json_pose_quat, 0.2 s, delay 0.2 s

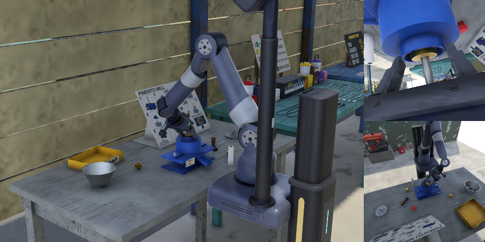R 476 -111 141, 6 -70 -71, 100 9 0, 66. Base. Camera -799 1441 817, 62 -73 -29, -77 -64 -1
{"arm": {"position": [0.476, -0.111, 0.141], "rotation": [0.281, 0.623, 0.683, -0.257], "gripper": 0.066}, "base": [0.000, 0.000, 0.000]}

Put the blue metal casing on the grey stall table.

{"arm": {"position": [0.476, -0.111, 0.159], "gripper": 0.055}}
